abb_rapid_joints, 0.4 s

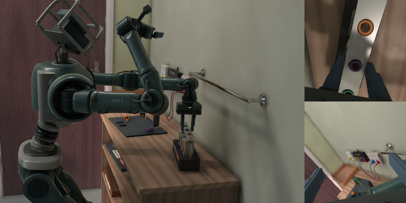R joints 92 34 -23 122 -103 77 54, 370 -66 607, 61 79 -7, 74 -60 -31, 110. L joints 87 -13 -76 30 -103 95 -61, 583 -46 157, 0 -1 -100, -98 22 0, 35. Torso joints 380. Base. Camera -46 -1569 689, 28 93 -24, 96 -27 5
T_ROB_R: MoveAbsJ [91.5,34.0,-23.1,122.5,-103.2,76.9,54.4], vmax, fine, tool0;
T_ROB_R: g_MoveTo 110.0;
T_ROB_L: MoveAbsJ [87.2,-12.7,-76.2,30.3,-103.5,94.6,-60.5], vmax, fine, tool0;
T_ROB_L: g_MoveTo 35.0;
Set_torso [379.9];
Set_base [0.0,0.0,0.0];

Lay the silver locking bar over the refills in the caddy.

T_ROB_L: MoveAbsJ [86.1,-12.6,-76.7,30.6,-103.8,93.7,-60.4], vmax, fine, tool0;
T_ROB_L: g_MoveTo 26.4;
Set_base [-0.1,0.1,0.0];
